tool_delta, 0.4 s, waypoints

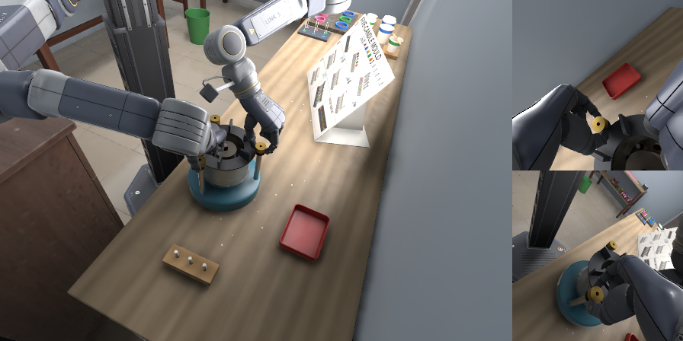R -79 481 411, 0 100 1, 12 -1 99, 11, tips 15 29 124, 15 65 125, 7 45 62, -10 43 56, -22 42 51. L 59 480 467, 0 100 0, -89 0 45, 11, tips 15 -29 124, 15 -64 125, 7 -45 62, -10 -43 55, -22 -42 50. Base. Camera 649, 8 77 63, 100 -10 0

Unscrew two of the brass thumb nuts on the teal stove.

R500500500501500489489t502519494i503481493m500500500r501499501l501499500 L500500500500499489489t504480493i503518494m500501501r500500500l501501501 B501500500
